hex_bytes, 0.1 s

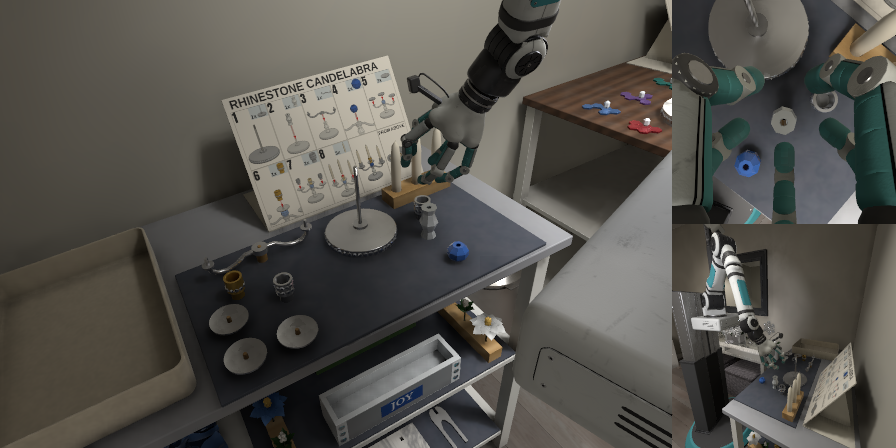R 120 424 748, -49 84 21, 86 44 26, 58, tips 0 -36 147, 35 -11 147, 22 31 147, -22 30 147, -35 -11 146. Base. Camera 1437, -6 59 81, 99 10 0

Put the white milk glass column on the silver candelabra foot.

7D1847869800800800A678007CA8128457E38198298348197DA8348197BB7E3819800800800
